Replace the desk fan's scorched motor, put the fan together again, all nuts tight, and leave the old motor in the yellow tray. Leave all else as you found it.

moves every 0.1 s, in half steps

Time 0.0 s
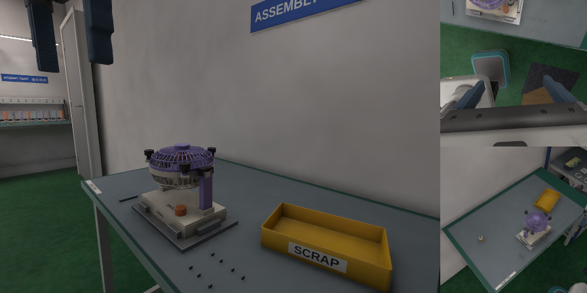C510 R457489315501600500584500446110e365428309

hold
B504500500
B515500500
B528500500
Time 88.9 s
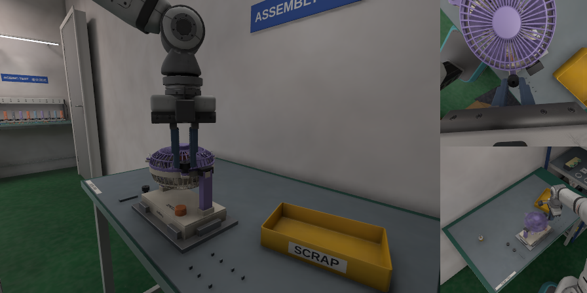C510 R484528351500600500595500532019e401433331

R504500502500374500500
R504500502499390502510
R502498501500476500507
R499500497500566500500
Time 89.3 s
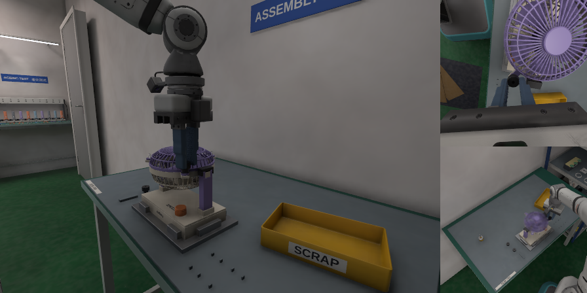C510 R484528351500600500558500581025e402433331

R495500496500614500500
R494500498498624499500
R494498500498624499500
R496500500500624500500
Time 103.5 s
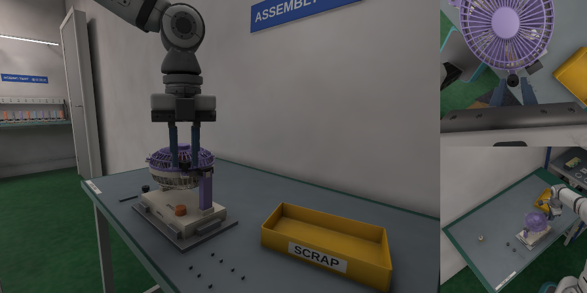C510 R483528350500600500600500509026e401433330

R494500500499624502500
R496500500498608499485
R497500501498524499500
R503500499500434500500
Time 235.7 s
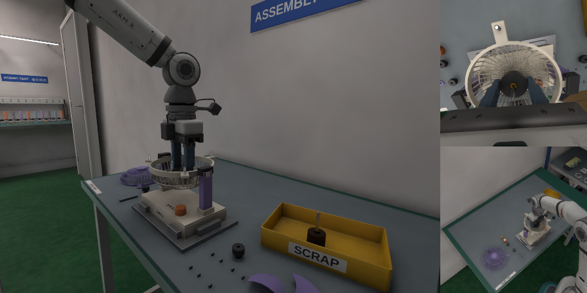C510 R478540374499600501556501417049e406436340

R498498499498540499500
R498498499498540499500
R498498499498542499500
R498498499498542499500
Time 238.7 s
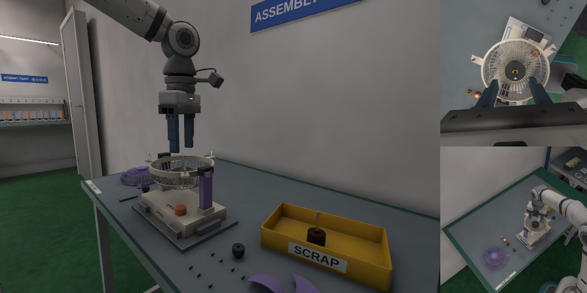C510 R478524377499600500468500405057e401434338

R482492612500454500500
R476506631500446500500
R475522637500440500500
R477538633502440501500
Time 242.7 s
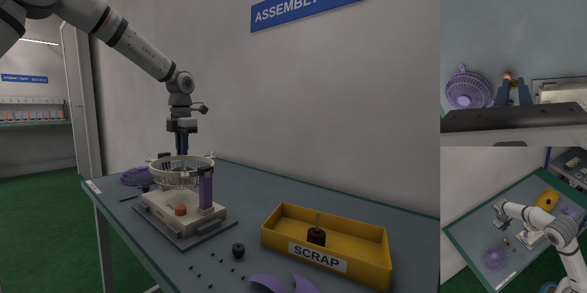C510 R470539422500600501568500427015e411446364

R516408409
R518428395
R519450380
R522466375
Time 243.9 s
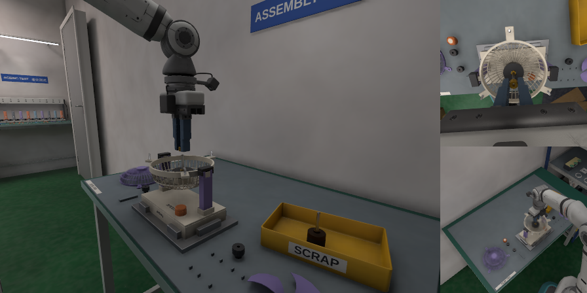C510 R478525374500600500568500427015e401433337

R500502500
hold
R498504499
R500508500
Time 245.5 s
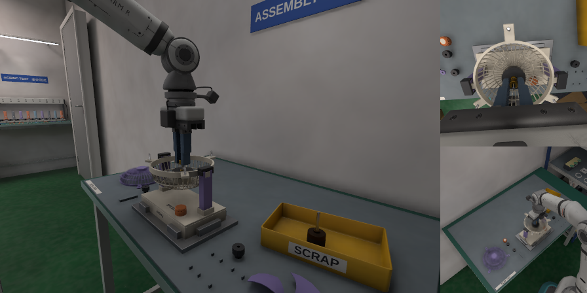C510 R478534374500600500568500427015e403434338

R498512499
R498512499
R498512499
R498512499
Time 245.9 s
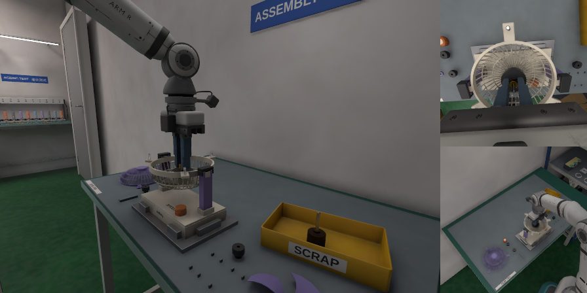C510 R478536374500600500568500427015e404435339

R498510499
R498506499
R500500500
hold
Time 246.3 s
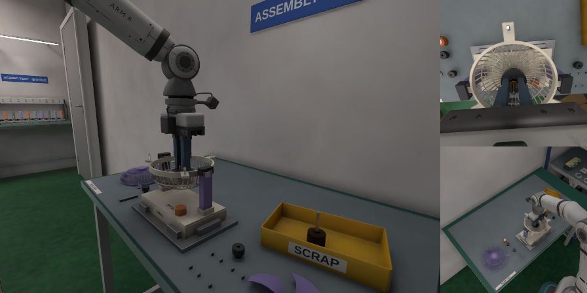C510 R478537374500600500568500427015e404435339

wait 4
R498500499500500500510
hold
hold
hold
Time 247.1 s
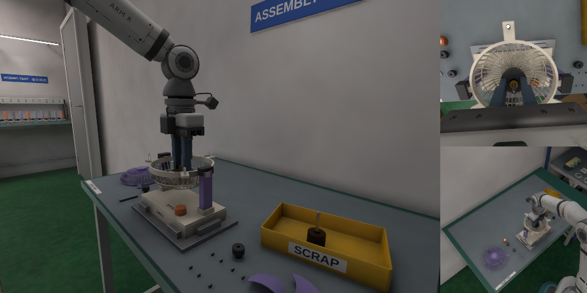C510 R478537374500600500568500427025e404435339

hold
hold
R502472501
R502444501
R501422498499498502500
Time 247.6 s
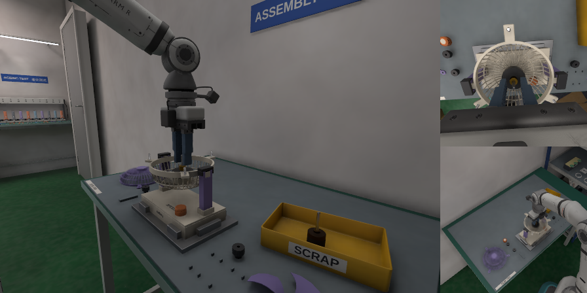C510 R478531374500600500568500427025e402434338

R505416489496494505500
R524422462492486508500
R544434432489480511509
R561460406486476512500
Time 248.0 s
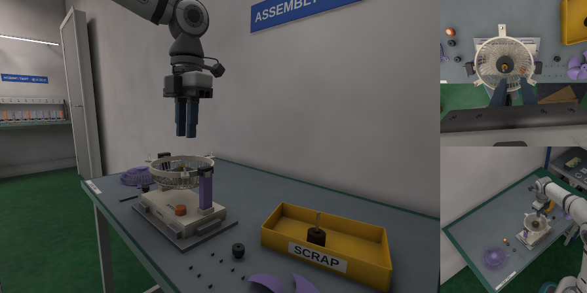C510 R483515366495600495574500433025e403434336

R571484393486474512500
R575502388485472511500
R575512386483472510500
R573522387481472509500
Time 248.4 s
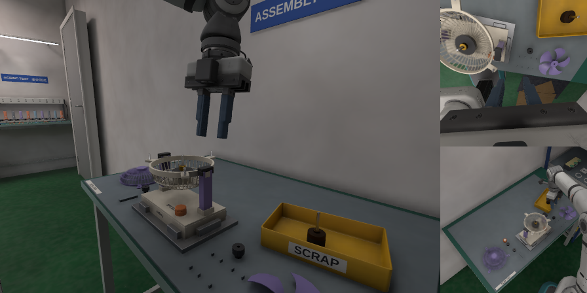C510 R498514344489598483586501449034e416439333

R573534387482474508500
R571550393482474508500
R565566401482472508500
R558584414481472505500
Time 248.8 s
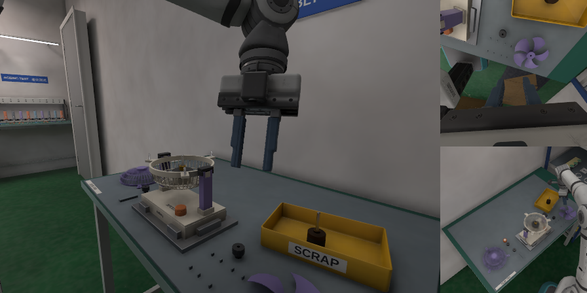C510 R512523321488594469594501466034e430448330

R550600428481472503500
R536614446481472503500
R524618462481474503500
R514600482485478500500
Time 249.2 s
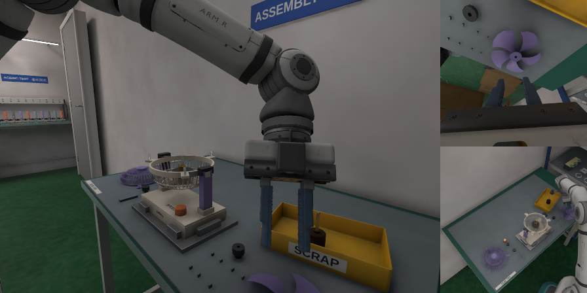C510 R521545309492589455599501484034e441457328

R507574494489484500500
R500540500494490500500
R500514500
hold
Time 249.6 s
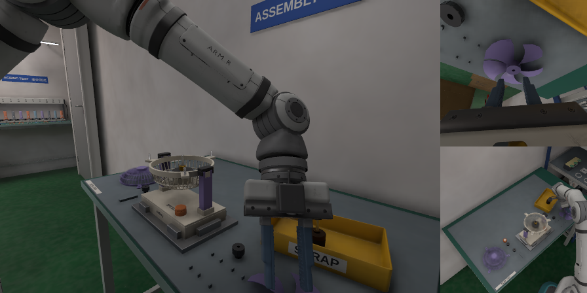C510 R521555308496586450600500492034e443460330

hold
R500516500502498501500
R503530499502494501500
R503532499
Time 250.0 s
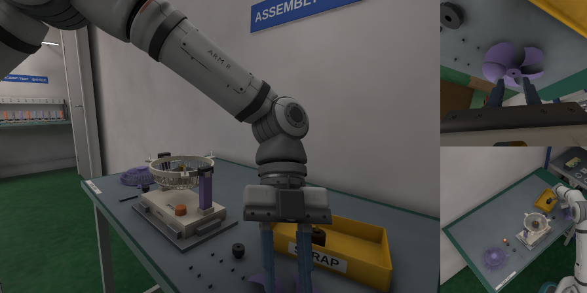C510 R522558308496587450600501494034e444461330

R502520501
R499508502
hold
hold
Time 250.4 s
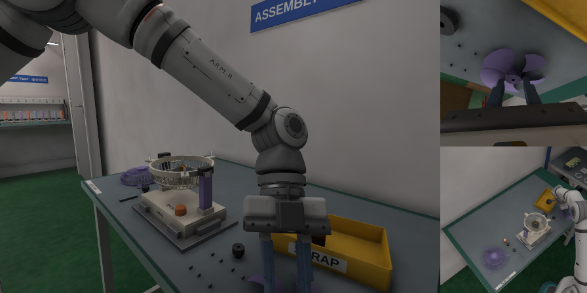C510 R522561308497587450600501495034e445462330

hold
R500500500
R500502500
R501506498
R501508498
R500508500
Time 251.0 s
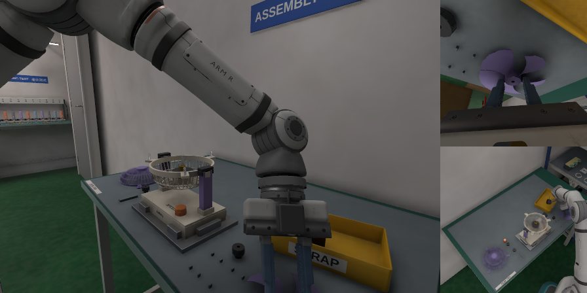C510 R522562308497587450600501495034e446462330

R497508501
R500500500
hold
hold
hold
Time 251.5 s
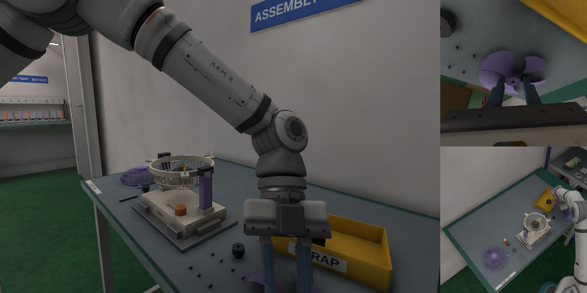C510 R522562308497587450600501495034e446463330

hold
hold
R498500499500500500490
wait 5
R500500500500500500494
hold
hold
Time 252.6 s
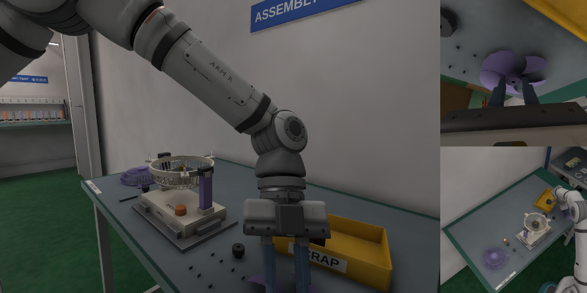C510 R522562308497587450600501495029e446462330

R499474502
R498442504
R491406516
R481386529
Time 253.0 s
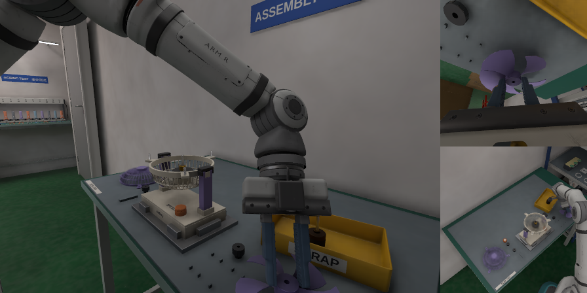C510 R521551309497587450600501495029e441458330

R468382552
R453394571
R440414588
R433432600
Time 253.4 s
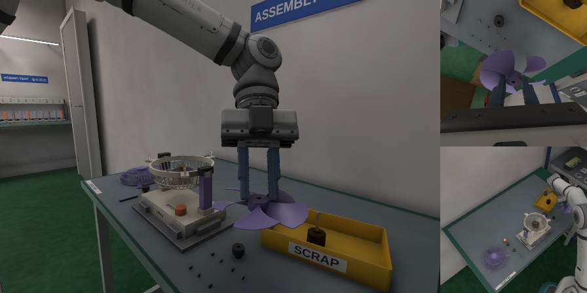C510 R512529323497587450600500495029e428447335

R427450608
R425464614
R423476617500502500500
R421486617
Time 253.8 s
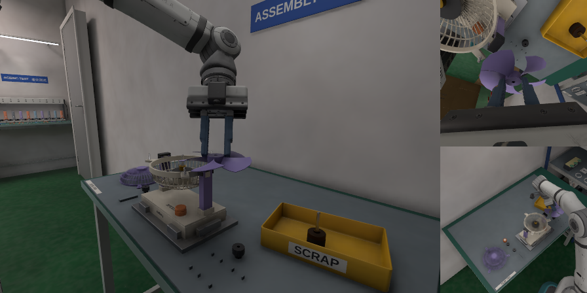C510 R496521346497587450600500495029e417441342

R423494617500500500500
R425500612
R441508590
R457514562
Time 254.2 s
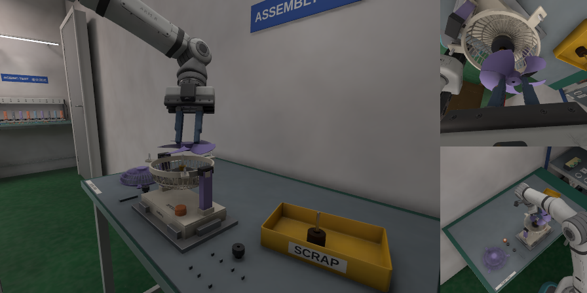C510 R481520369498586450600500495029e410440350

R478512532
R493506512
hold
hold
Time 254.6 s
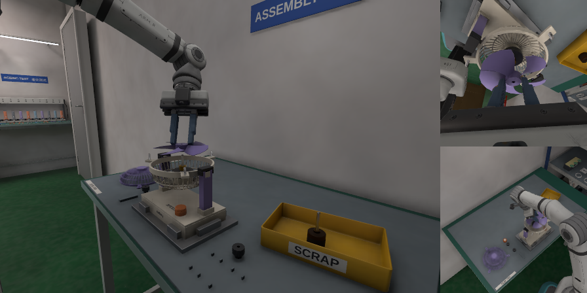C510 R478522373497587450600500495029e409440351

hold
R500502500
R501504498
R499506497
R498508499
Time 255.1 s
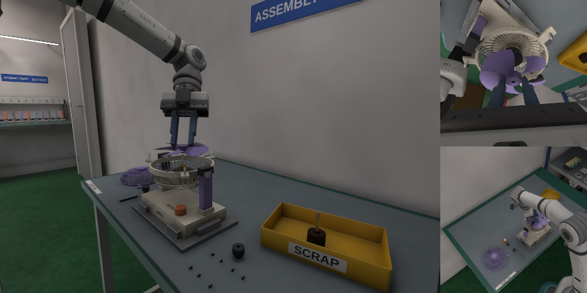C510 R478523373497587450600500495029e410440351

R500510500
R500510500
R500510500
R500510500
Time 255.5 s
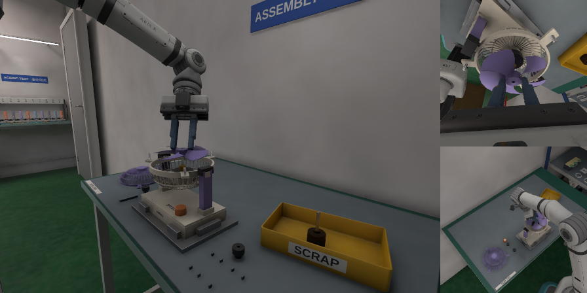C510 R478525373497587450600500495029e410440352

R500512500
R500510500
R500510500
R500510500
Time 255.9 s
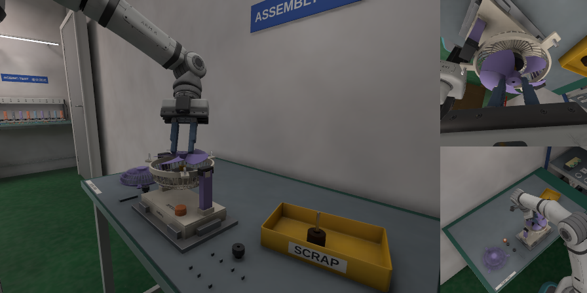C510 R478527373497587450600500495029e411441352

R500510500
R498510499
R498510499
R500508500
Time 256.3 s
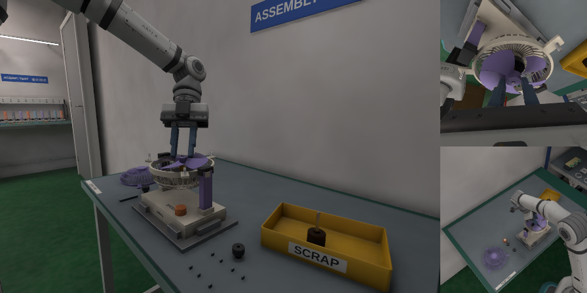C510 R478529373497587450600500495029e411441353

R500508500
R500510500
hold
hold
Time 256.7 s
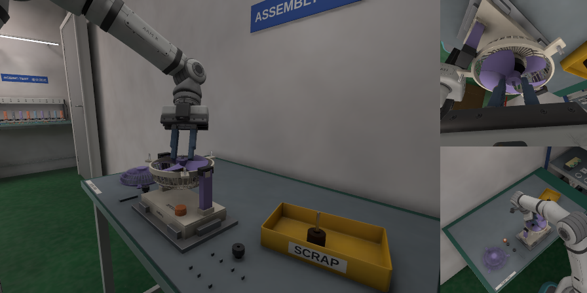C510 R478531373497587450600500495029e412442353

R500500500
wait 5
R501500498500500500510
R501500498500500500505
hold
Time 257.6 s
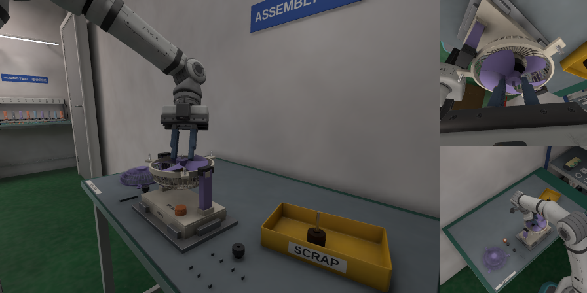C510 R478531373497587450600500495033e412442353

R500500500
hold
hold
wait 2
R500470500
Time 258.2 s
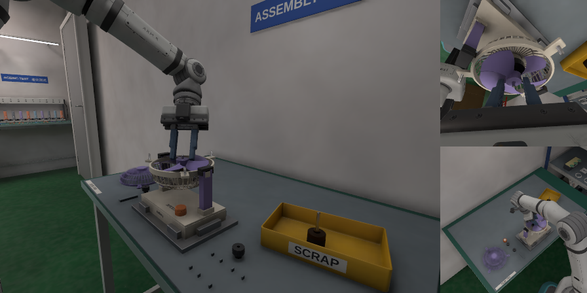C510 R478531373497587450600500495034e412442353

R500438500500502500500
R498408506507510499500
R493394517512520498500
R483390545516526498500
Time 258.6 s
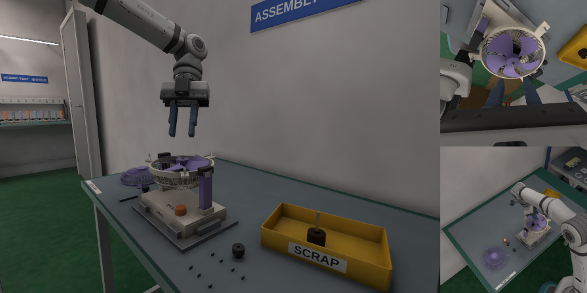C510 R478514374495589454599500488034e408439350

R473404575519528497500
R464444606519528495500
R457488625518530494500
R457534629518530494500
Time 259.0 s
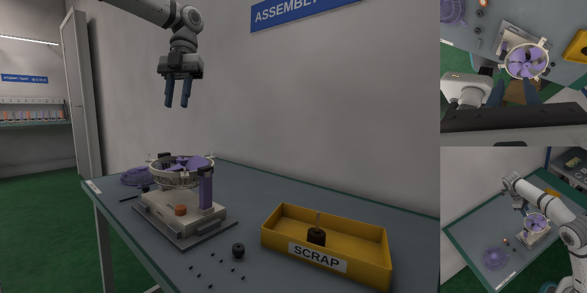C510 R471501394490594468595499468034e406439354

R460566622518530492500
R467594601518530492500
R472616582519530491500
R482632560519530491500
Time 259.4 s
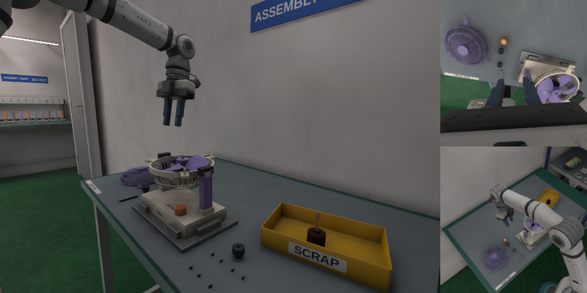C510 R464518416490598482586500449034e407443361

R487638542518530488500
R492640529516530487500
R494636519516528487500
R498612510514522488500
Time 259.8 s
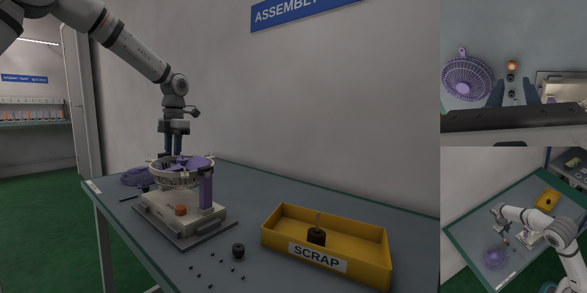C510 R462547423496600495573500432034e409446365

R498580504510516491500
R499542502504510495500
R500516500
hold
